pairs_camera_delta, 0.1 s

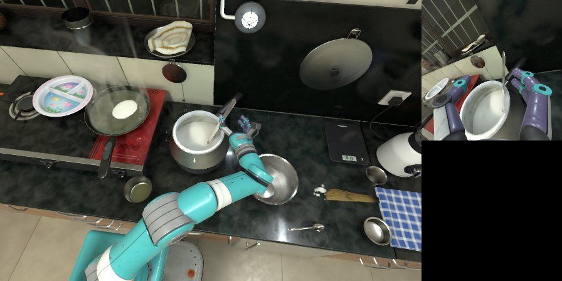R 71 -71 727, -24 -77 59, 89 7 46, 66, tips 0 -41 122, 10 40 123, -10 40 123. Camera 895, 1 -51 -86

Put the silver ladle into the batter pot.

done
